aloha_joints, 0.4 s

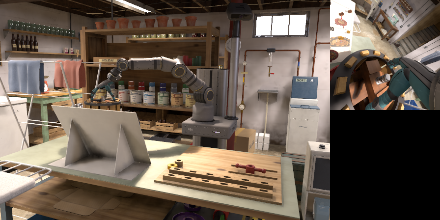R joints 27 46 -38 54 18 51 14, 473 -454 256, 0 0 -100, 39 -92 0, 81, tips 13 -21 97, 18 100 98, 4 99 100. Torso joints 584. Base. Camera 1755 427 461, -91 -37 -17, -38 93 1
[0.464, 0.800, -0.661, 0.939, 0.311, 0.893, 0.241, 1.00, 0.013, -0.021, 0.097, 0.018, 0.100, 0.098, 0.004, 0.099, 0.100, 0.584, 0.000, 0.000, 0.000]

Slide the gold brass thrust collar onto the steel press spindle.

[0.353, 0.795, -0.703, 0.844, 0.257, 1.013, 0.393, 0.96, 0.013, -0.010, 0.104, 0.017, 0.078, 0.106, 0.004, 0.080, 0.105, 0.584, 0.000, 0.000, 0.000]
